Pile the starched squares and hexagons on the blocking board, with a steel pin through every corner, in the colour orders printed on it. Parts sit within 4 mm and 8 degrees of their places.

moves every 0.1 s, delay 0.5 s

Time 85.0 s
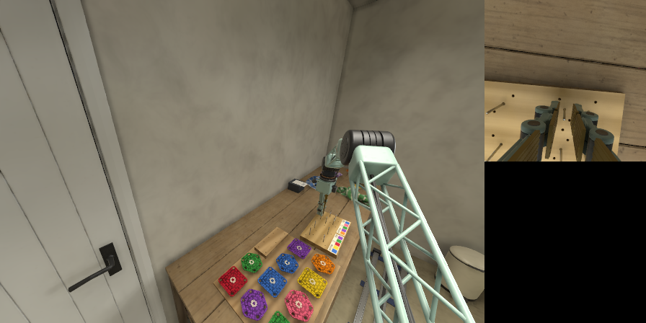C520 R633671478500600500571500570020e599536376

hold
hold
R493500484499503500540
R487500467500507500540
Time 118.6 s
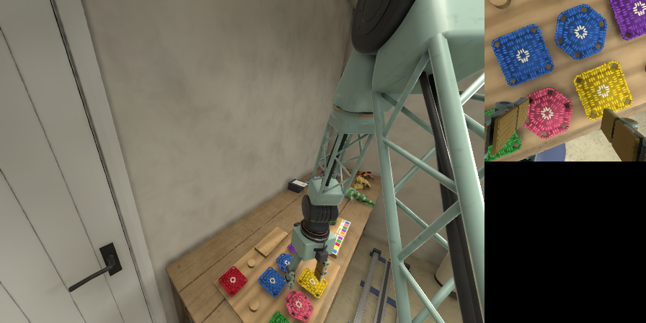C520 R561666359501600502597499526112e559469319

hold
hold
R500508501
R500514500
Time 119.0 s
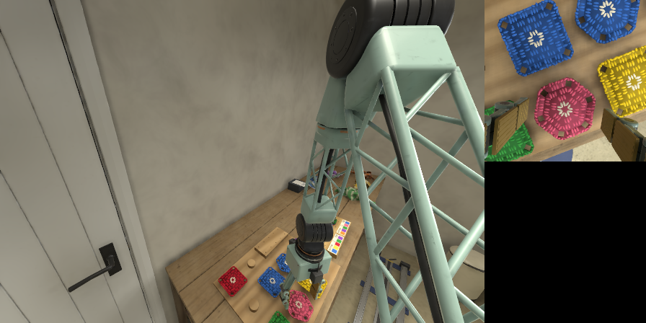C520 R556677352500600500597500526112e555476330

R500516501
R500511499
hold
R500502500
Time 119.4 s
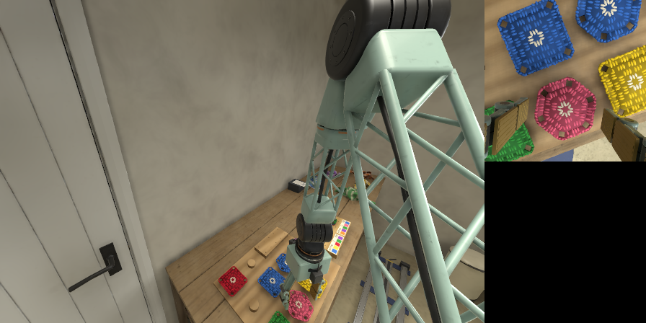C520 R556678352500600500597500525112e556477331

hold
hold
R500499500500500500481
hold
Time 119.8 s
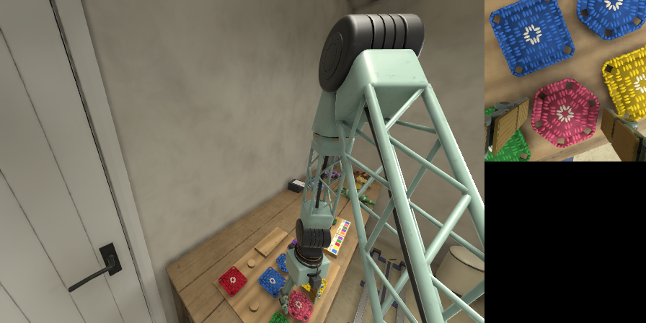C520 R556683352500600500597500526112e556481337

R500500500
hold
hold
hold
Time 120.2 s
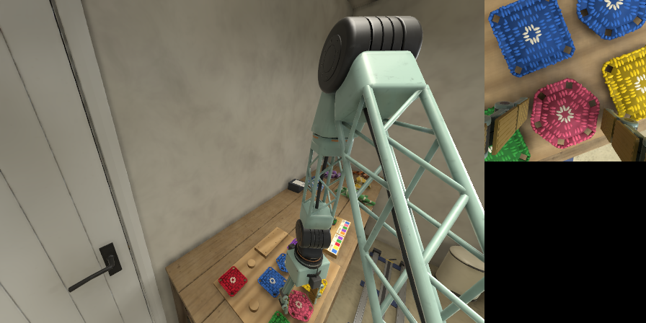C520 R556684352500600500597500526112e556482338

R500493500500500500493
R501480501500500500504
R506468508
R515463520
R523468531
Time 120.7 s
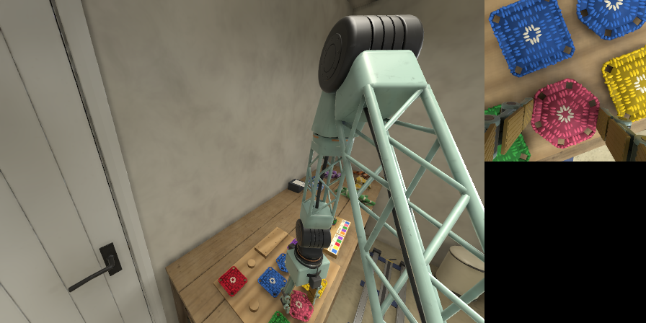C520 R556683352500600500597500526098e556482338

R528477539
R531486543
R533491544
R534495545501499498500
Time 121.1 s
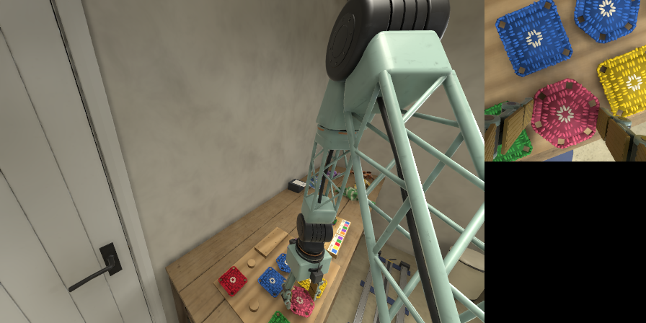C520 R557676354500600501597500526097e557476329

R533498545
R533500545
R533500544
R533501545502499499500
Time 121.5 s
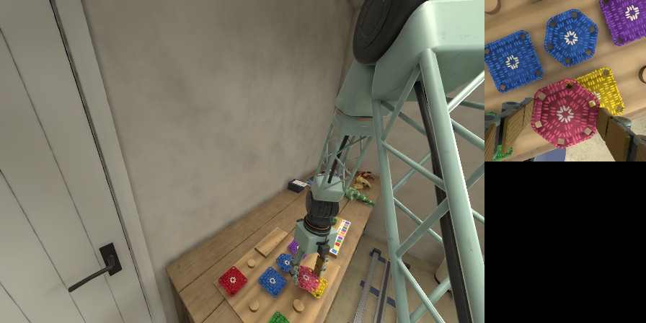C520 R568665369499600499597502526097e563472323

R533501545
R533501545
R533501544
R533501545
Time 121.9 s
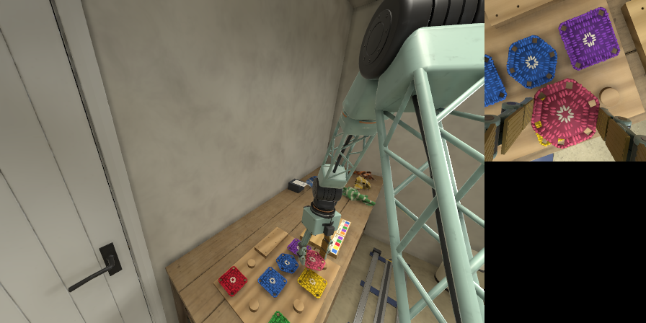C520 R582663387499600498596502526097e571477330

R533502545
R533502545502499499500
R533501545
R533501545
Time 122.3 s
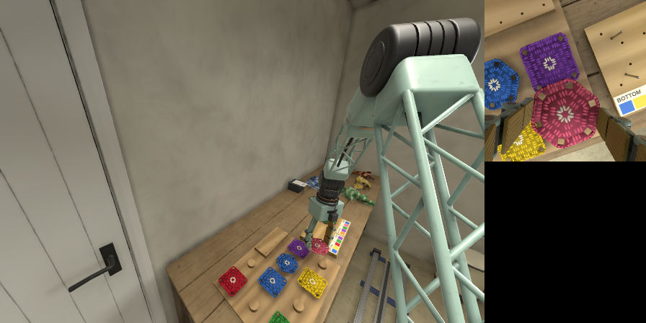C520 R595663406499600498596502527097e579485339

R533502544
R532502545503499498500
R532501545
R533501545
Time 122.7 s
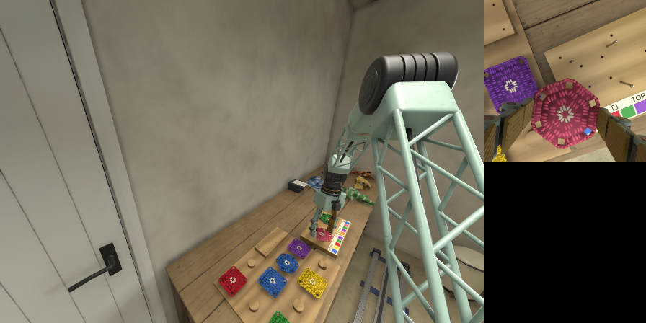C520 R609663425499600498596502528097e586494348

R533502545502500499500
R531504544
R529506541
R525508534
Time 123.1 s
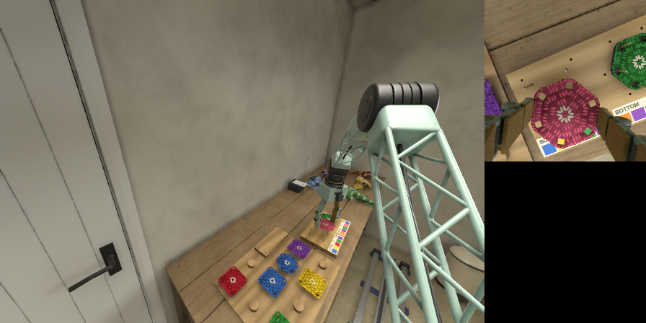C520 R623663444499600498596502529097e594506357

R519510525
R511509515
R504505506502499499500
R500501501
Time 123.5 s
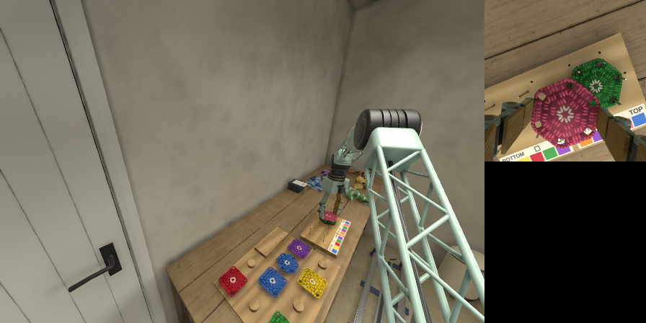C520 R636663463499600498596502529097e601522367

R499500500
hold
hold
R500507500
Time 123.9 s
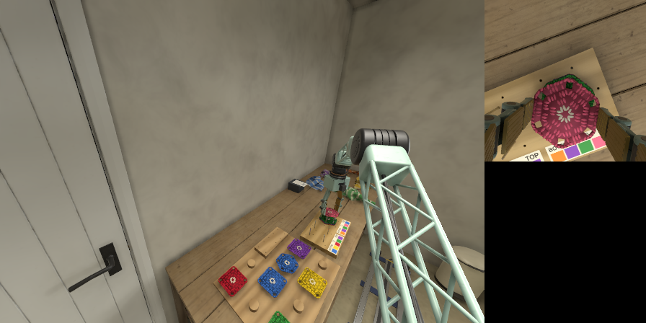C520 R645667474499600499596501529097e606535374

R500515501
R500524501
R500527500
R500523500
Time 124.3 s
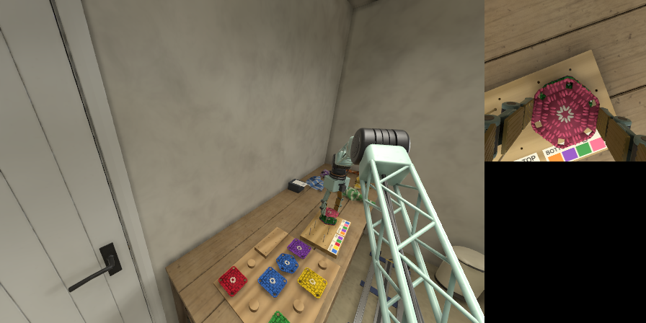C520 R645667474500600500595500530097e606535373

R500514500
R500505500
hold
hold
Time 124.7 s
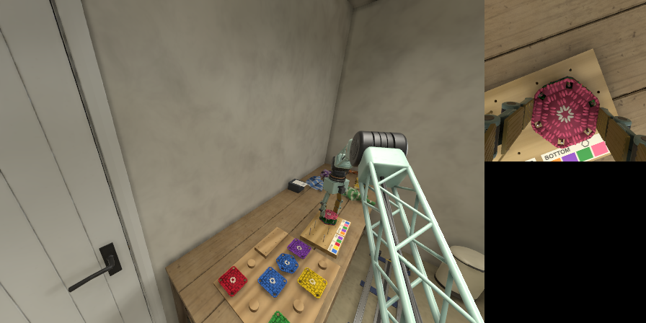C520 R645672474500600499595501530097e606538375

R499501500500500500512
hold
hold
R500501500
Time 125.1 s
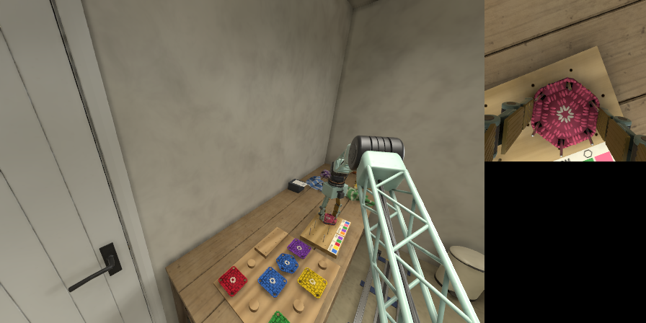C520 R645679474500600500595500530097e607541376

hold
hold
R500497500
R500484500
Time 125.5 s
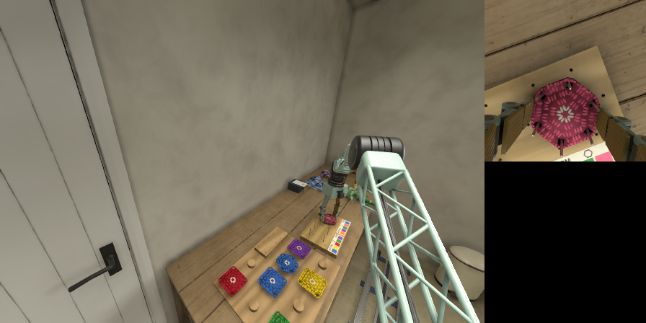C520 R645679474500600500595500530098e607541377

R499470499
R491462492
R482464484500501500500
R471475475
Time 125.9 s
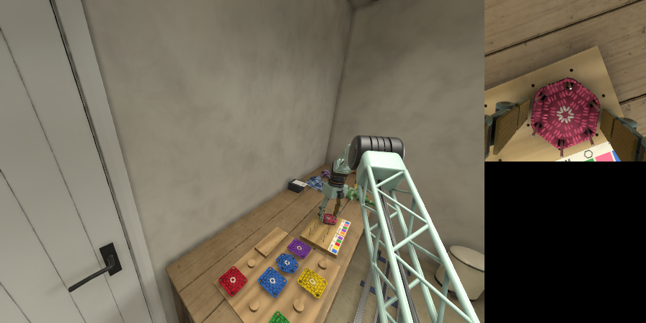C520 R645679474500600500595500530110e607541376

R464487468
R460496465
R458497465
R459498465498501501500
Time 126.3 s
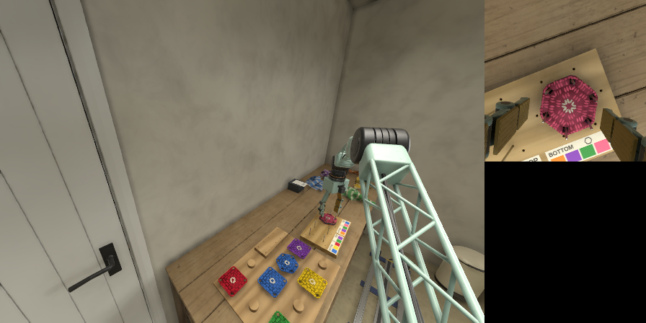C520 R642667472500600500595500530110e605534373

R459500464
R460500464
R459500465
R459500465498501501500
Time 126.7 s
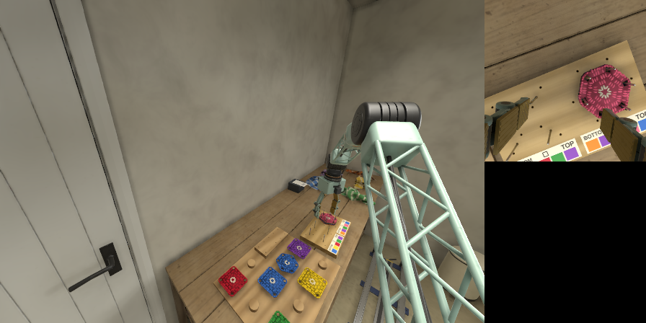C520 R627662459501600502596499529110e596515364

R459500465
R459500465
R460500465
R460500465
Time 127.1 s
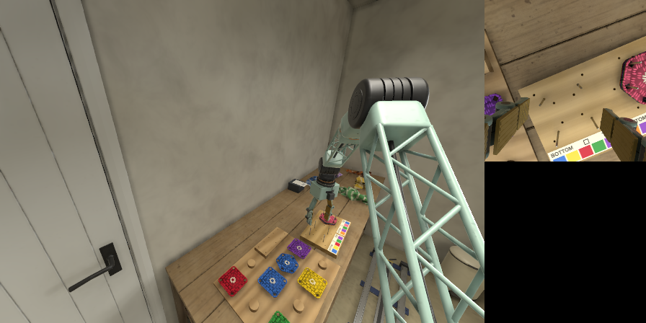C520 R610662443501600502596499528110e586502356

R460500465498501502500
R459500465
R459501465
R460505465498500501500
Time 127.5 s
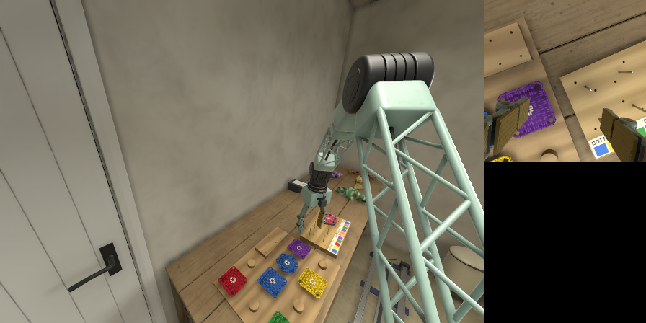C520 R592662428501600502596498527110e576492348

R461511467
R465521471498501501500
R472529476
R483532485
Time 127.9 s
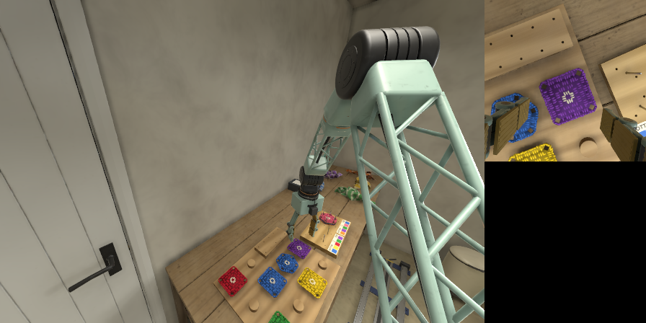C520 R575662413501600502597499526110e567485341

R491529493
R497517498
hold
hold
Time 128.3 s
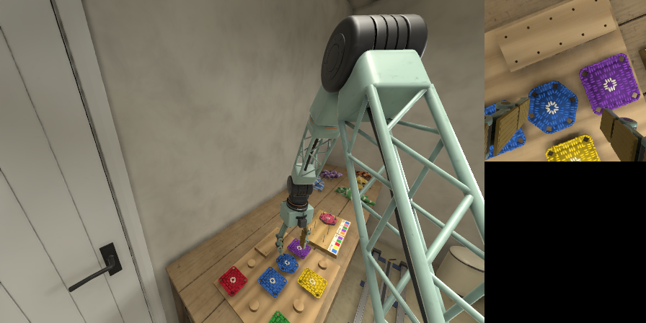C520 R560668400502600501597498525110e557482338

hold
R501508500
R501514499
R500516500
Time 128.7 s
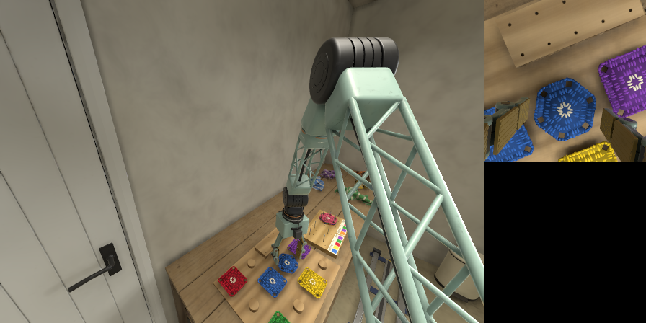C520 R556678396501600500597499525110e555487345

R500511499
R500506500
hold
hold
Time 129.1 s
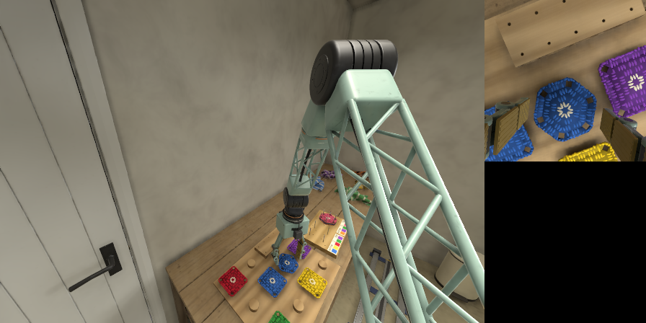C520 R556679397500600500597500525110e555488346

hold
R500500500500500500483
hold
hold
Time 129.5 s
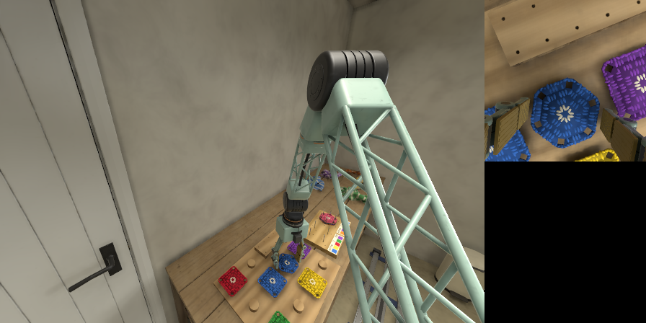C520 R556684396500600500597500525110e555491349

hold
hold
R500500500500500500493
R500492501500500500504
R502479502
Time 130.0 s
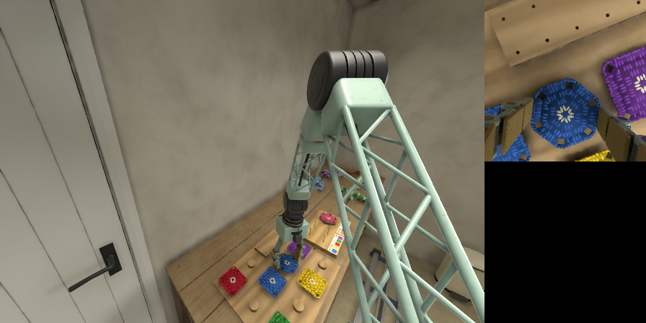C520 R556684396500600500597500525098e555491349

R509467507
R519464516
R529469525
R536477532500499500500
R541486536
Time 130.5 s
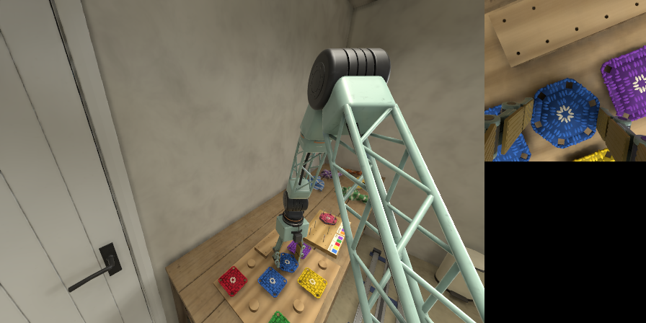C520 R556681397500600500597500525097e555490348

R543492536
R543496536
R542499537501499499500
R542500537
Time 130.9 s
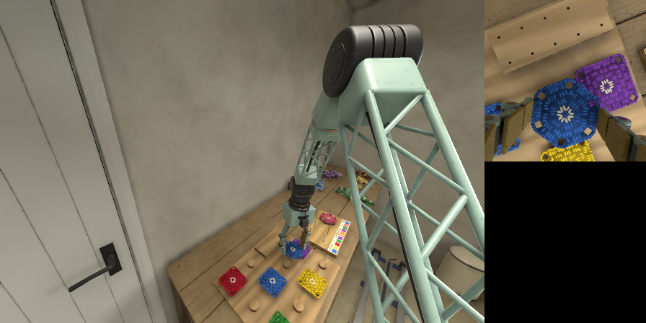C520 R565667405500600500597501525097e560484341

R543502537
R542501536
R542501537502499498500
R542501537
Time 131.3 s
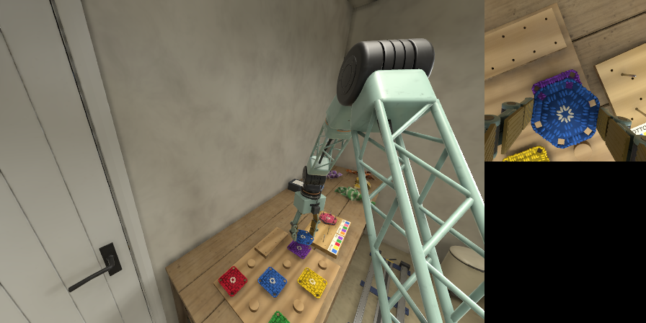C520 R583663420499600499596502526097e570488345

R543501537
R543502537
R542502537502499499500
R542502537
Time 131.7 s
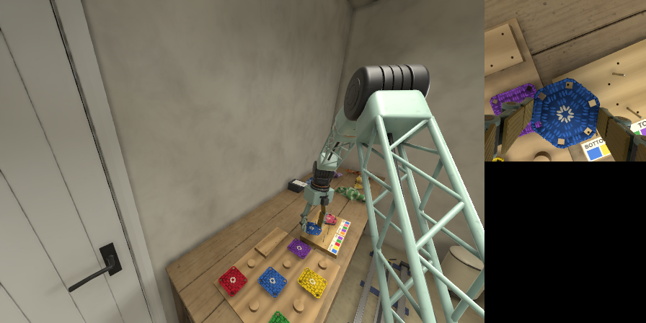C520 R601663435498600498596502527097e580497352

R542502537
R541504536
R539506534502499498500
R533508528
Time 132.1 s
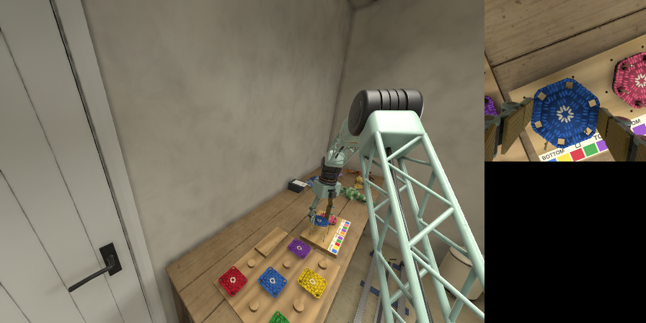C520 R619663451499600498596502528097e590508360

R524510521
R514509512
R505506506
hold
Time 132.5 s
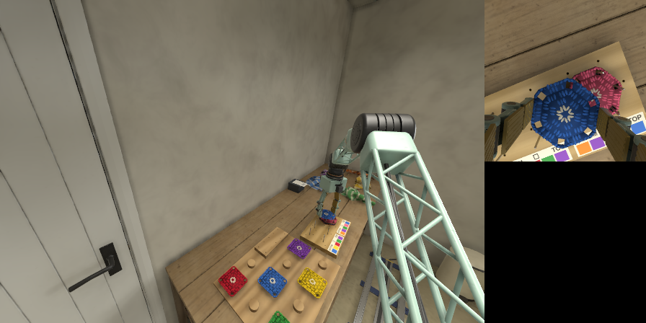C520 R636664466498600498596502529097e600523368

R499500500
hold
hold
R500507500
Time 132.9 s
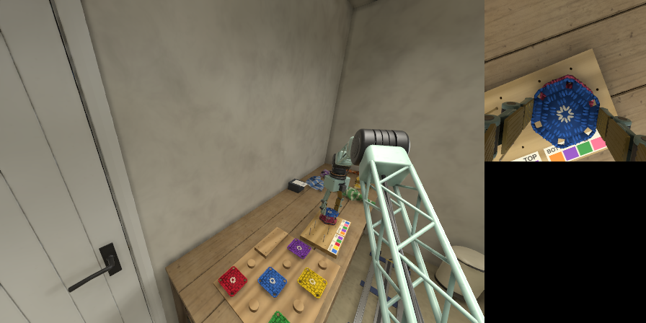C520 R645667474499600499595501530097e606535374

R500514500
R500522501
R500523500
R500520500
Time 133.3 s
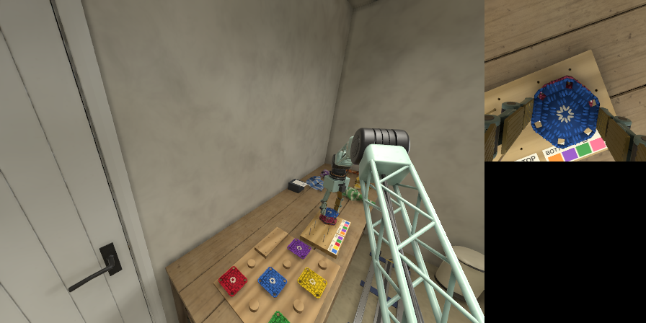C520 R645667474500600500595500530097e606534373

R500512500
R500505500
hold
hold
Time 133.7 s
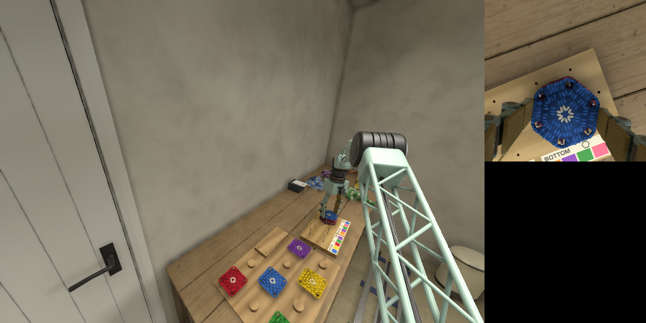C520 R645674474500600500595500530097e606537375

R500501500500500500514
hold
hold
hold
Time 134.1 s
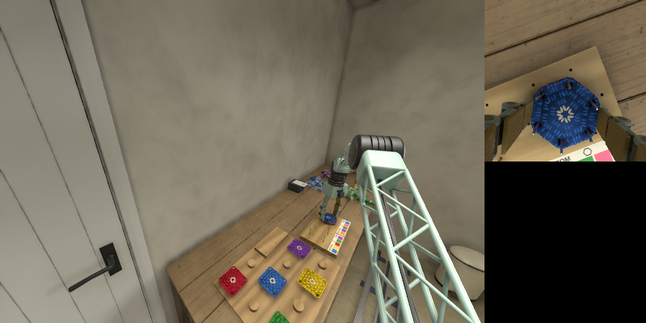C520 R645678474500600500595500530097e607540376

hold
hold
R499491500
R499476500
R493466493500499500500
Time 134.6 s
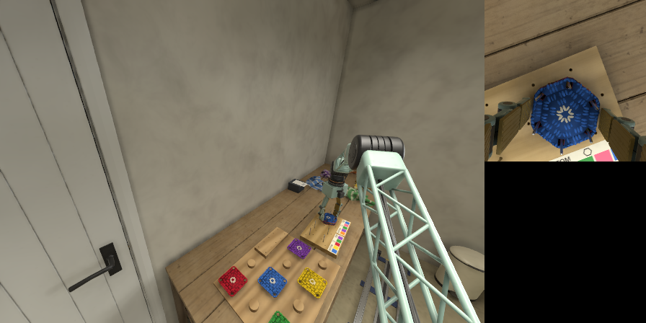C520 R645678474500600500595500530111e607540376

R481467483500498500500
R469478472500496500500
R462490466499495500500
R459498463499495501500
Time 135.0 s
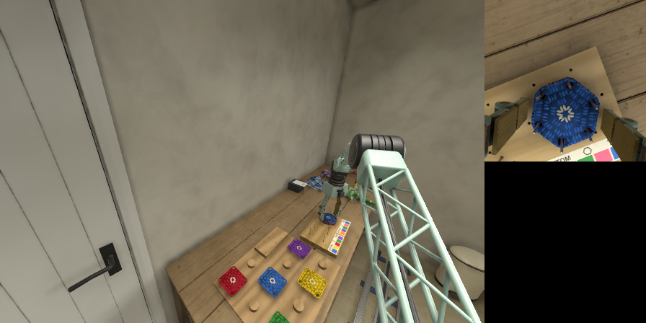C520 R645676474500600500595500530112e606540376

R458500463498495501500
R459499463498495501500
R458500463498495501500
R458501463498495501500
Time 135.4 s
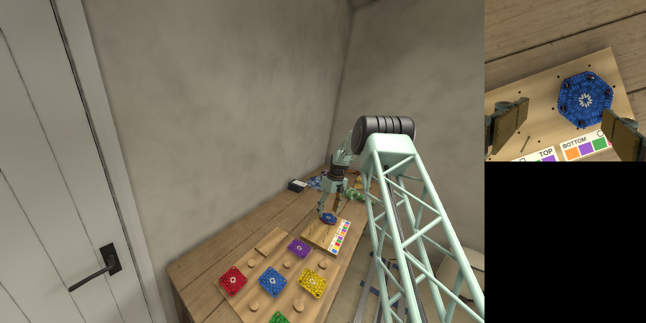C520 R636664466501600501594499534112e601525369

R458500463498495501500
R458500463498495501500
R459500463498495501500
R459500463498495502500
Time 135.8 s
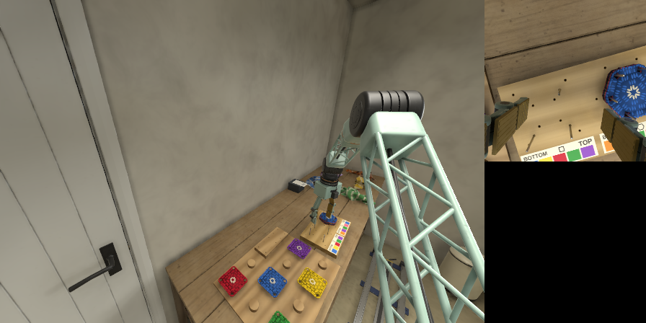C520 R618664450501600502591498541112e591509360

R459500463497495502500
R459500463497495501500
R458500463498494501500
R458500463498494501500
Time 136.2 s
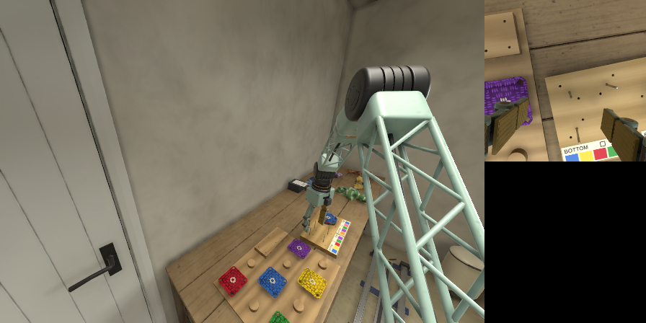C520 R600664434501600502588498547112e581497352

R459500463498495502500
R459501464498495502500
R459500463498495501500
R458500463498495501500
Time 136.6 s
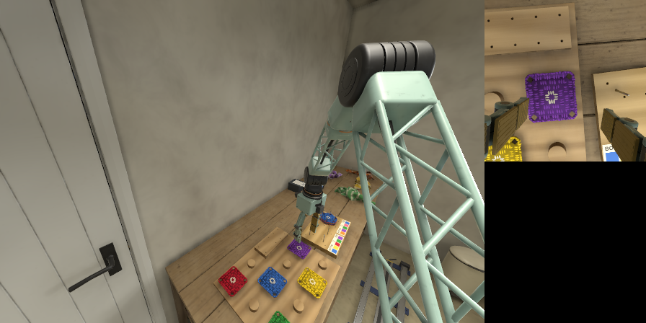C520 R583664418501600501584498554112e571489345

R458500464498495502500
R459501463498495502500
R458502464498495501500
R460509465498495501500
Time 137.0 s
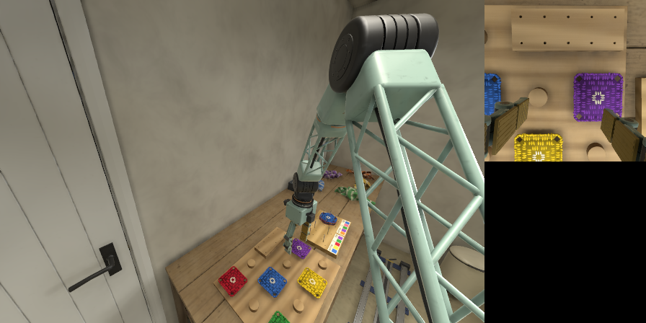C520 R565664403501600502580498560112e561482338

R465520470498496502500
R475528478498497502500
R486531488
R495524496499499502500
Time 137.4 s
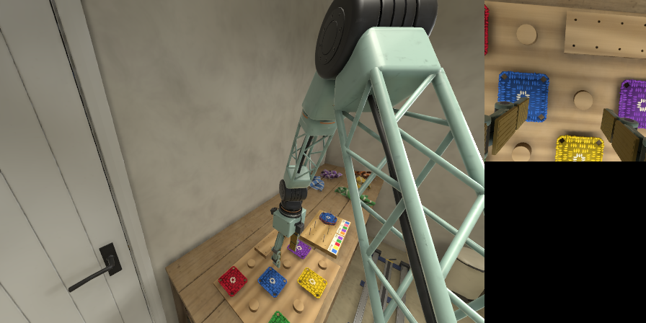C520 R548664386501600501575498566112e551476330

R499512499
hold
hold
hold
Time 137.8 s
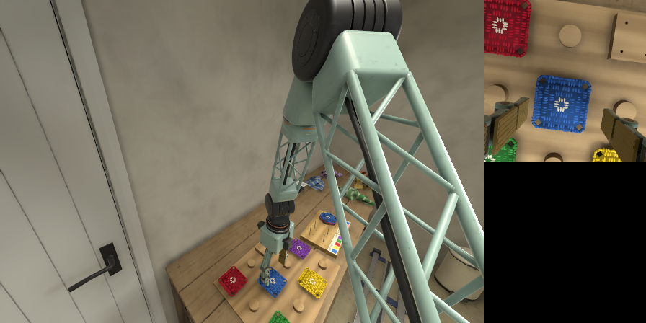C520 R535673375501600501572498570112e540477331

R500508500
R500514500
R500516501
R500511500
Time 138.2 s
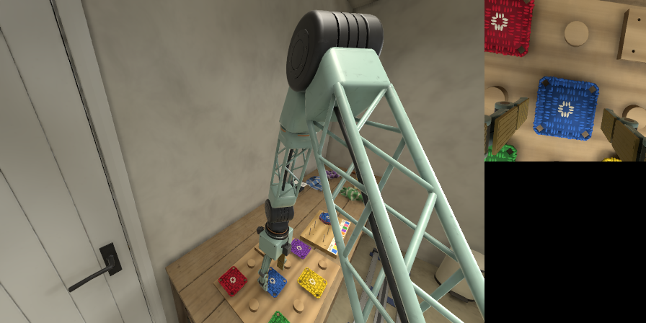C520 R534677374500600500571500570112e539481336

hold
R500502500
hold
hold
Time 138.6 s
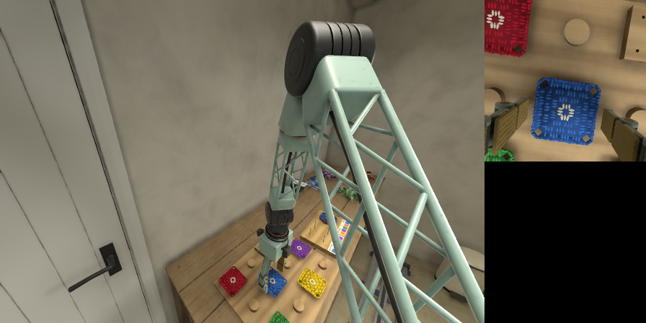C520 R534681374500600500571500570112e539483339

R500500500500500500482
hold
hold
hold
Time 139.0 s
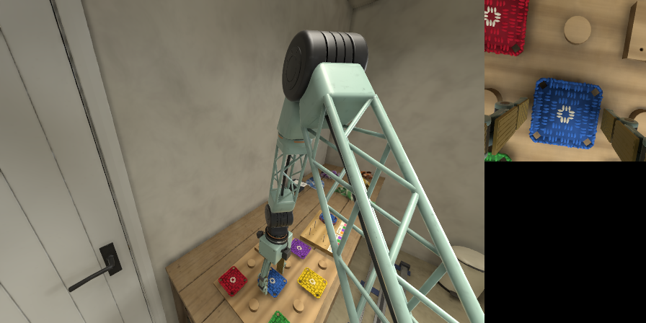C520 R534684375500600500571500570112e539486342

hold
hold
R500498500
R501486501500500500493
R504472503500500500504
